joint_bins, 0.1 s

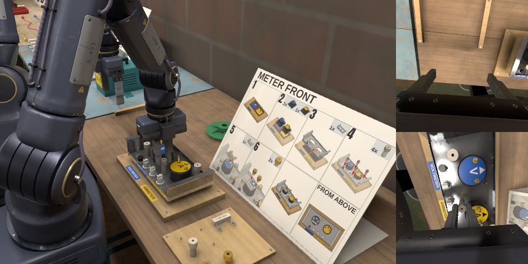R joints -43 33 -19 120 -12 38 -49, 349 -62 81, 0 0 -100, 100 -6 0, 16. L joints -16 6 -14 124 -24 53 17, 335 238 151, 1 0 -100, 1 -100 0, 110. Torso joints 472. Base. Camera 15 -777 595, 45 74 -49, 85 -52 0

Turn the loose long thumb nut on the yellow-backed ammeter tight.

118 131 116 128 139 128 160 1 128 128 128 128 128 128 128 255 128 128 128 128
